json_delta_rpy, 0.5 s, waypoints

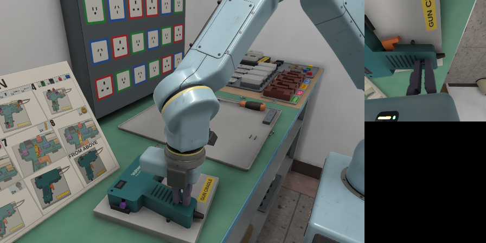R 393 363 64, 0 0 -100, -97 -23 0, 7. Base. Camera 200 674 414, 48 -75 -46, -84 -55 1

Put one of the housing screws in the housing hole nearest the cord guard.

{"arm": {"position": {"x": 1.7, "y": 3.7, "z": -0.1}, "rotation": {"roll": 0.2, "pitch": 0.1, "yaw": -62.9}, "grip": 0.07}}
